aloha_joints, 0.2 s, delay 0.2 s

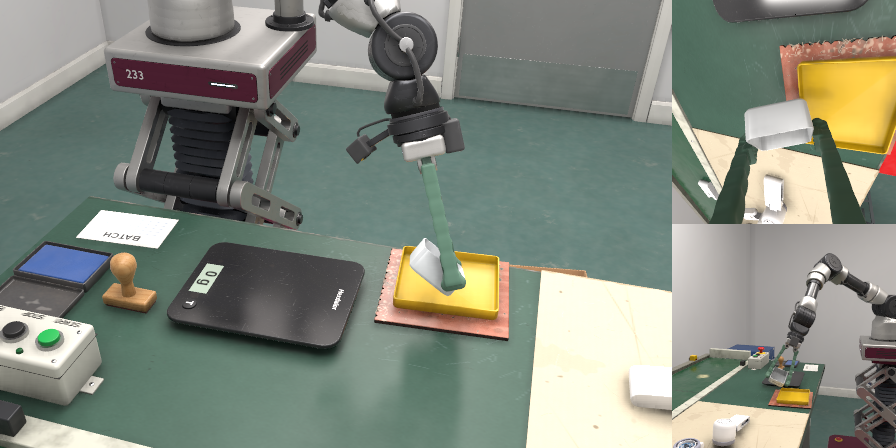R joints -30 58 34 89 -78 27 7, 490 540 82, 31 34 -89, -91 -15 -38, 64. Torso joints 183. Camera 1175 599 588, -80 -23 -55, -28 96 0
[-0.518, 1.020, 0.592, 1.546, -1.354, 0.469, 0.129, 0.67, 0.183]

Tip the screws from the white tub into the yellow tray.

[-0.692, 0.971, 0.512, 1.617, -1.392, 0.691, 0.134, 0.50, 0.183]
